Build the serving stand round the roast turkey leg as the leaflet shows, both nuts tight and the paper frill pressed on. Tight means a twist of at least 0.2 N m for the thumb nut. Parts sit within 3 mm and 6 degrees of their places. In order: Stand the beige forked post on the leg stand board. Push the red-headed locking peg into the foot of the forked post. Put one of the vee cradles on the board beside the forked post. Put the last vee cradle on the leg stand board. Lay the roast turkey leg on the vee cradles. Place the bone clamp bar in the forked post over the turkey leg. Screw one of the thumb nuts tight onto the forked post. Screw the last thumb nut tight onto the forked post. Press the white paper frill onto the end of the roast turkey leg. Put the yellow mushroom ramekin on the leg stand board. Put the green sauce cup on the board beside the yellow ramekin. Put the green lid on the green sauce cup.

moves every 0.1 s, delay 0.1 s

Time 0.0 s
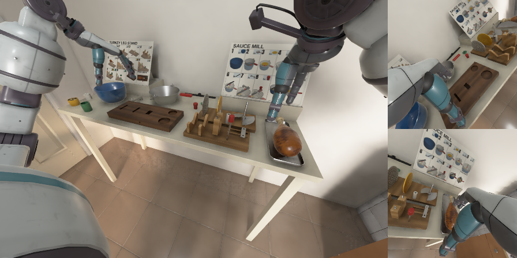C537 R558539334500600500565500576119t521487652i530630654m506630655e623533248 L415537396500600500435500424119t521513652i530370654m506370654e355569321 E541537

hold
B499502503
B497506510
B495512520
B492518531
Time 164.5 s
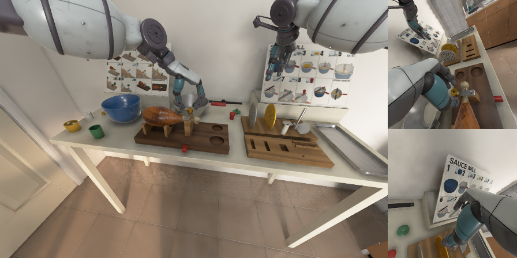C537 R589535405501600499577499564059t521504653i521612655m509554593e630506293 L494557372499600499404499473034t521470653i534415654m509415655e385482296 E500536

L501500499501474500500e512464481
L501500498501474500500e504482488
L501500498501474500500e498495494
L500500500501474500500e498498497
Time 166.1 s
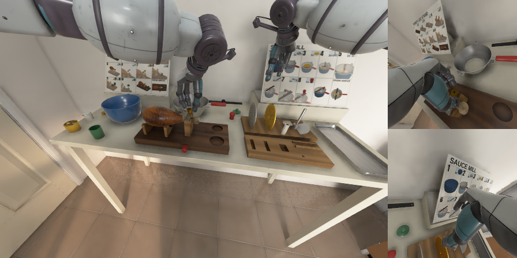C537 R589536405502600499577499564059t522504653i521612655m509554593e630506293 L495558373502600500570498428034t521470653i534415654m509415655e408485309 E500536

L500508500500469503500t500491500i500508500m500508500e535499509
L499507501499481502500t500495500i500505500m500505500e519503506
L499503501500490501500t500496500i500505500m500505500e511503504
L500500500500498501500t500501500i499500500m500501500
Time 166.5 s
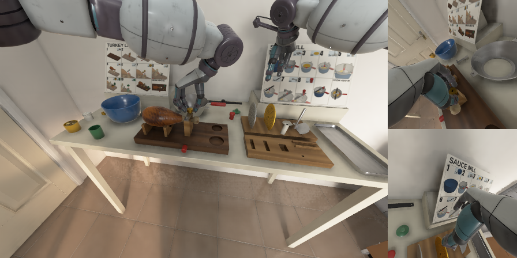C537 R589536405501600499577499564059t521504653i521612655m509554593e630506293 L495561373500600500595500470020t521462653i534422655m509421655e421484314 E500536

L501500499500507500500t501494498i499502499m500503499
L501500499500525500500t501488496i499505498m499504497
L500500499500543500500t501486496i499507498m499506497e464495488
L499499497500554500500t501486496i499507498m499506497
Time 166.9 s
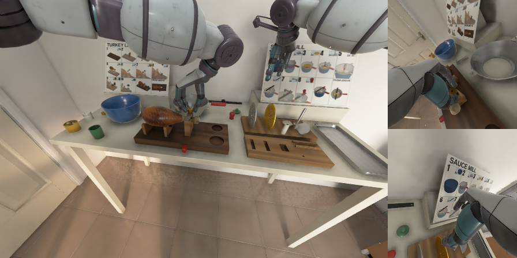C537 R589536405501600499577499564059t521504653i521612655m509554593e629506293 L495561373500600500592500460016t522460652i533423654m509423654e419484313 E500536

L499499497500557499500t500487496i499507498m500507498e439519487
L498500498500557499500i499508498
L497500500500556499500
L498499499500555498500e443526480
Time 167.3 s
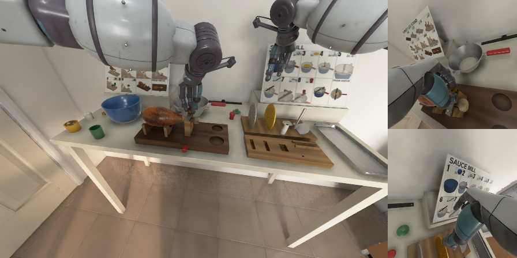C537 R589536405501600499577499564059t521504653i521612655m509554593e630506293 L495561372499600499539500408014t523459652i534424654m508424654e399489308 E500536

L498499498500553498500
L498499499501548498500e460525484
L498499500500543498500
L498500500500541498500e478522492
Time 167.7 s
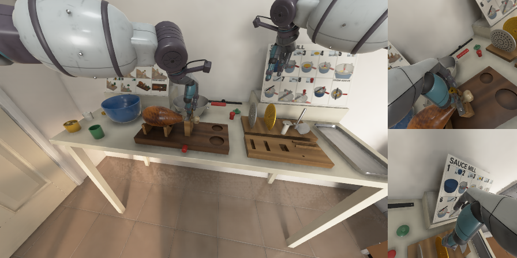C537 R589535405501600499577499564059t521504653i521612655m509554593e630506293 L495561372498600500469500405014t522459652i534424654m509424654e380499302 E500536

L498500501499540498500
L498500501499539498500
L499500501499539499500t499487496
L499500501499540499500e504529511
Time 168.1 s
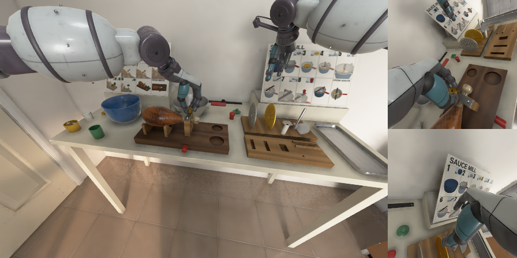C537 R589536405501600499577499564059t521504653i521612655m509554593e630506293 L494561372499600500423499436014t522459652i534424654m509424654e374508300 E500536

L499500501499540499500
L499500502499541499500
L499500502499545500500e529523524
L500500502499550501500
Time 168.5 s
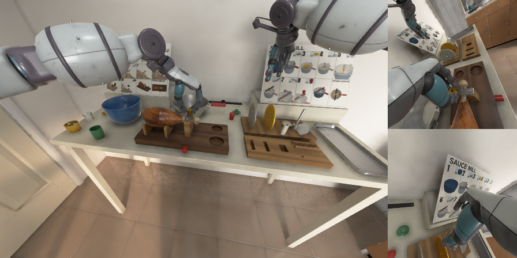C537 R589536406501600499577499564059t521504653i521612655m509554593e630507293 L494562373500600501401500485014t522459652i534424654m509424654e377520306 E500536

L501500502499554501500e548511529
L501500502499556501500
L502499501499556501500e558496526
L502500501499556501500t498487496e561492524
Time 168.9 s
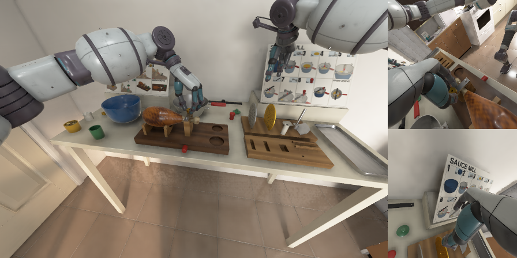C537 R589536406501600499577499564059t521504653i521612655m509554593e630506293 L493562373501600501416500554014t522459652i534424654m509424654e393526316 E500537

L502499501500557502500e560486519
L502499500500555502500e557472514
Re500498499 L503499499500548502500e547452504
L502499499500539502500t495487496e538442496
